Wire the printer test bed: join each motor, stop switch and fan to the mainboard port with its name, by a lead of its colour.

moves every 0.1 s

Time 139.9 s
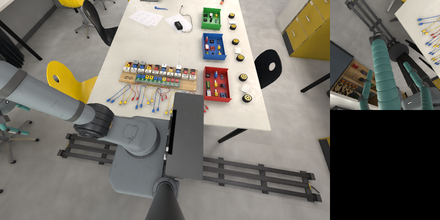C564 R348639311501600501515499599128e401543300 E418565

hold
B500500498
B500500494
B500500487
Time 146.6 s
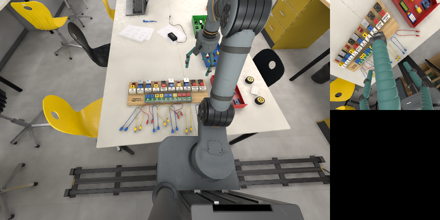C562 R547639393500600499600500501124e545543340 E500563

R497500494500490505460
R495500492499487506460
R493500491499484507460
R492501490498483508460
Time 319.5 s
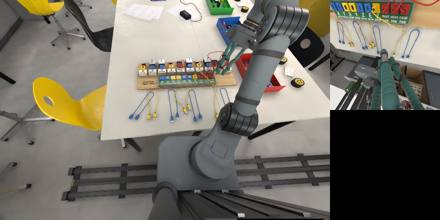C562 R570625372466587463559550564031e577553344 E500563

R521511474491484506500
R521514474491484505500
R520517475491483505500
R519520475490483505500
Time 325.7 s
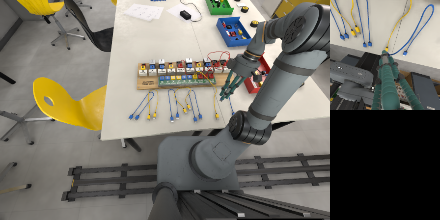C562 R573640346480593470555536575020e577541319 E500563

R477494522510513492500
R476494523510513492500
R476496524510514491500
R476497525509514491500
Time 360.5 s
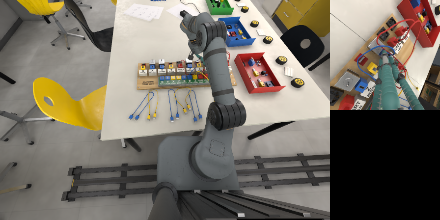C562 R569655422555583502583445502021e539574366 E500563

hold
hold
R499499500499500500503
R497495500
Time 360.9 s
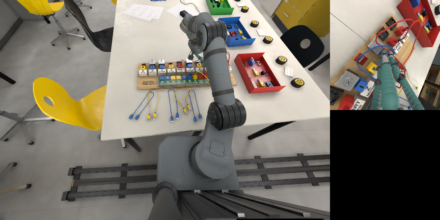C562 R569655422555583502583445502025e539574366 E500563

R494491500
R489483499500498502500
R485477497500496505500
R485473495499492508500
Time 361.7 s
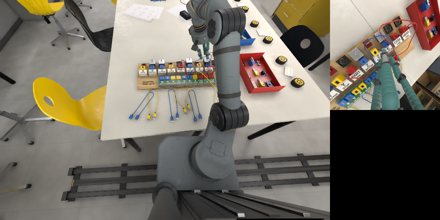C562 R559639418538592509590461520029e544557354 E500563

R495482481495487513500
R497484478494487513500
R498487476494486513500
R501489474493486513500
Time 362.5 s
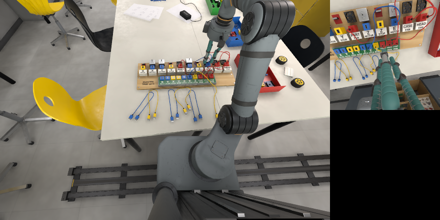C562 R558628395496600497579505561029e561547339 E500563

R507500468490486511500
R508503468489486510500
R509505467489486509500
R509507468488486508500
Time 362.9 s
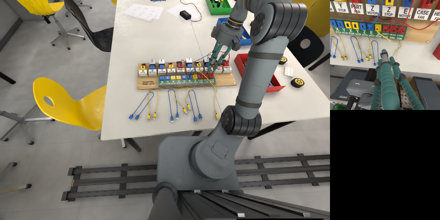C562 R561628381483597481562526574029e568548338 E500563

R510509468488486508500
R510511468487486507500
R510513468487486507500
R508514470487486506500
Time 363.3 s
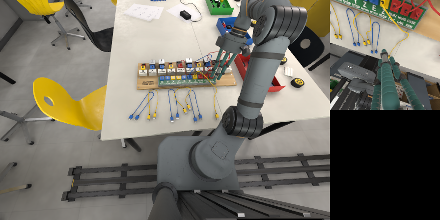C562 R565632368478589460542545579029e572551341 E500563

R509516470487486505500
R508518472487486505500
R508521474486486504500
R507522476486486503500
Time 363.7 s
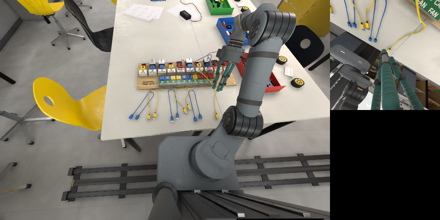C562 R569640356482577439522563574029e573558348 E500563

R506524478486486502500
R505526480486486502500
R505527482487486501500
R503528486488486500500
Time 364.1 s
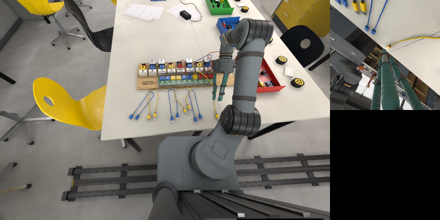C562 R571651347494562422505578562028e570569358 E500563

R502527488488487500500
R501521492491491500500e490530515
R501514496495494500500
R501506497498497500500
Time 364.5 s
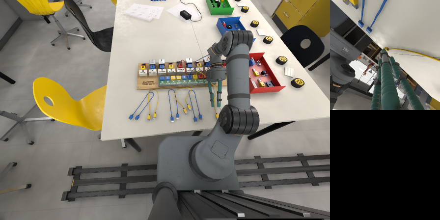C562 R572660343506550414496586550029e565582365 E500563

R500502500
hold
R500500500
R500500498
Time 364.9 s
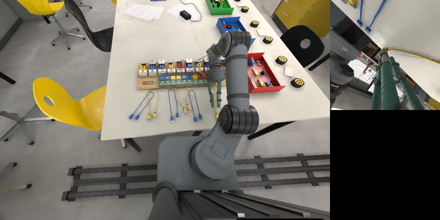C562 R572661343506550414496587550029e565582366 E500563

R501500491500501500500
R502501483500502500500
R504505479500502500500
R503508480500502500500
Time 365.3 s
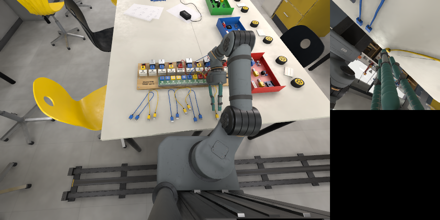C562 R573662337505550413497587550029e567580364 E500563

R501510487
R501511494
R500509498
R500506499500501500472
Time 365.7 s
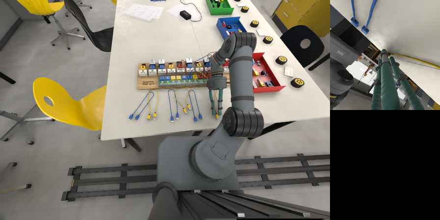C562 R573666333504550413497587549029e568582363 E500563

R500504500
R500504500501500500500
hold
hold
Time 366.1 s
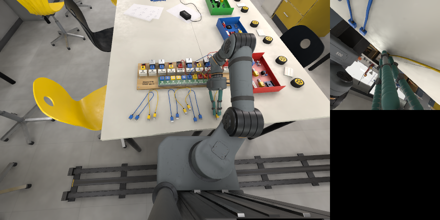C562 R573667333504550414498587550019e568582363 E500563

R499502500
hold
hold
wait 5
R499498500
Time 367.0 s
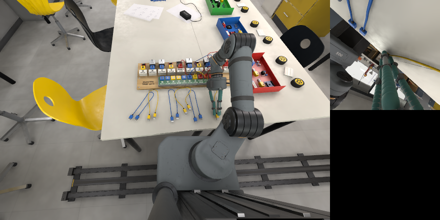C562 R573667333504550413498587550018e568582363 E500563

R499493500501501501500
R501483500503503500500
R502474500505506500500
R502468501509509500500
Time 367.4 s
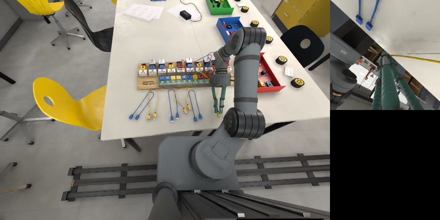C562 R574659333499556417501583556018e571575359 E500563

R503465503511512499500
R503465505512513499500
R502466507512514499500
R501468510512514498500
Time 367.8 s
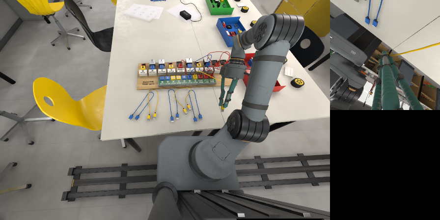C562 R575646335487569429513572568018e577557343 E500563

R500470512511514497500
R499471515511513496500
R499473518512513496500
R498475520512514495500
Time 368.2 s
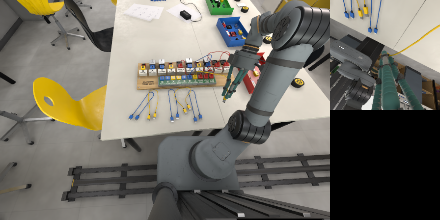C562 R574633341478582447531557576018e578547329 E500563

R497478523511514495500
R495480526511514494500e497492482
R495482528511513493500
R494484530511513493500
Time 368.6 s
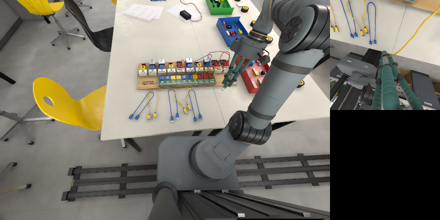C562 R573623354478592469554538575018e577542322 E500563

R493486534511513492500
R492489536510513492500
R491491537510514491500
R491494538510514491500
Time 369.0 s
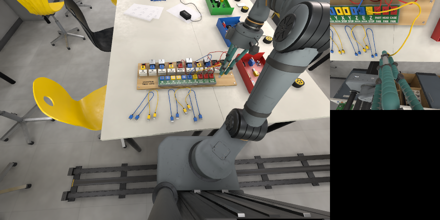C562 R569619369486598486572519566018e572541321 E500563

R490496540509513490500
R490499541509513489500
R489503542508514489500
R489506541508514489500
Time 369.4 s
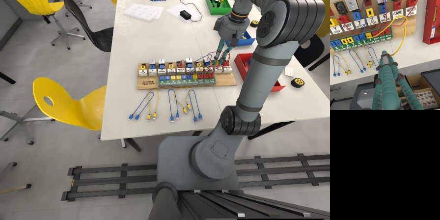C562 R565619387501600499586500551018e564542328 E500563

R489509541507513488500
R488512540507513488500
R488516540506514487500
R489519537505513487500
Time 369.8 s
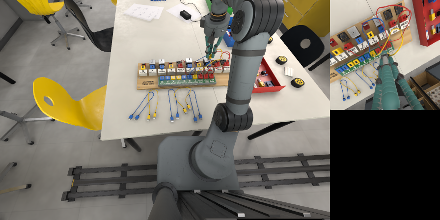C562 R561623402517598505592482535018e554546340 E500563

R489523535504513487500
R489527532504513486500
R489531528504513486500
R490533523503512487500
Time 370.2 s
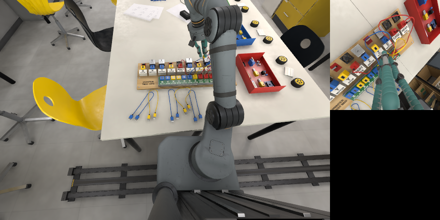C562 R556634416537593504592463515018e540558355 E500563

R492532518502511488500
R494526511501509491500
R496518506501506494500
R499509502
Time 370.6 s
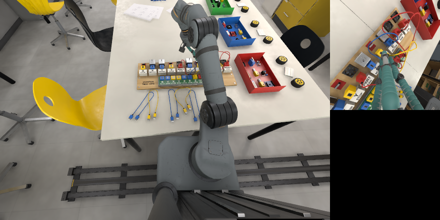C562 R553645421550587500587450502018e531570365 E500563

R500503500500500499500
hold
R500500500
hold
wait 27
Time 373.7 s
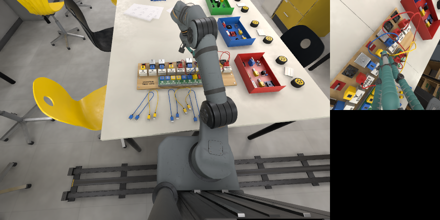C562 R553646422550586500586450502018e530571366 E500563

R500506499501500498500e500505501
R500512499502501496500
R500514499502501496500
R499512499
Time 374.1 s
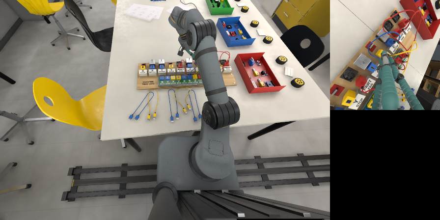C562 R553650421554584501584446500018e529573366 E500563

R500509499501500499500
R501506500
hold
hold
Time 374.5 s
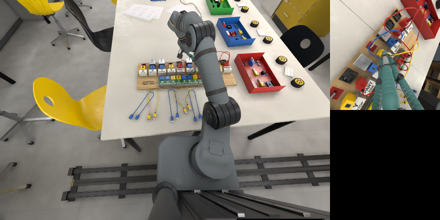C562 R553652421555584502584445499018e529574366 E500563

hold
R501506500
R502510500
R502513500
R502514500
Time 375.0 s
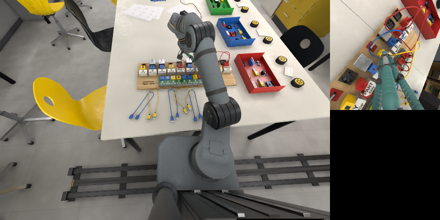C562 R553654422555583503583445499018e529575367 E500563

R502514500
hold
hold
R502509500
R501504499
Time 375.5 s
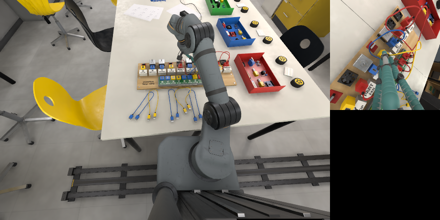C562 R553655422556583503583444499018e529575367 E500563

R500500499
R500498499
hold
hold
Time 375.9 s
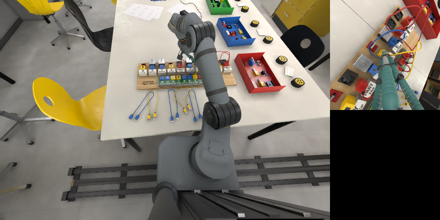C562 R553655421555584502584445499018e529575366 E500563

hold
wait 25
R499499499500500500510
R499499499500500500505
hold
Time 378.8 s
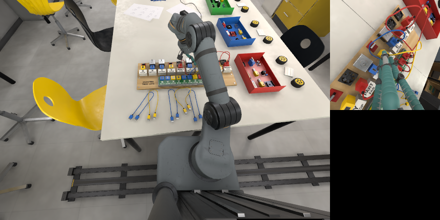C562 R553655421555584502584445499020e529574366 E500563

hold
R500500500
R498496500
R495491500
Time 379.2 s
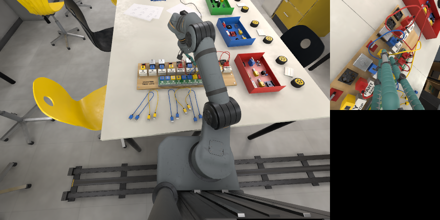C562 R553654421555584502584445499026e529574366 E500563

R490485499499498501504
R487479498499496503500
R486475496499493507500
R486475493499490510500
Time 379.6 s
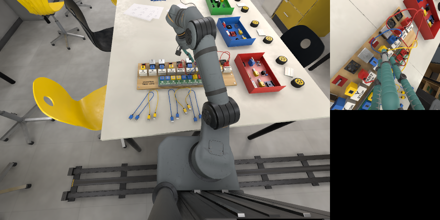C562 R548645420550586504586450505030e529568363 E500563

R487476490499488512500
R488477488498488513500
R489479485497487513500
R490482482496487513500
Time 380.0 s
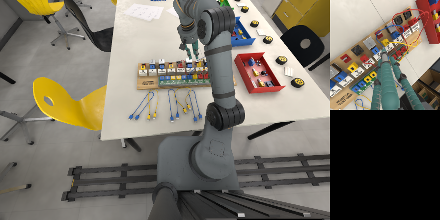C562 R542636415532594510591467523030e536556353 E500563

R492484479495487513500
R494486478494487513500
R495488475494487512500
R495490474493487512500
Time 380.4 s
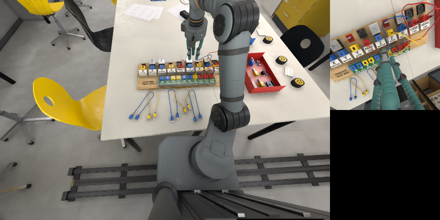C562 R539630407514599508590484540030e545549344 E500563

R496492472493487511500
R497495471492487511500
R498497469491487511500
R499498469491487510500
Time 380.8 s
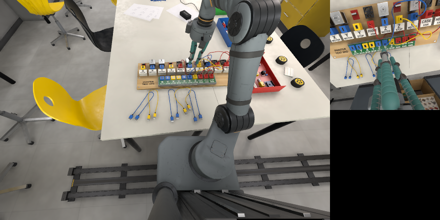C562 R537627393495600498580506560030e552546338 E500563

R500500469491487510500
R500502468490486510500
R501505467489486509500
R501506468489486508500
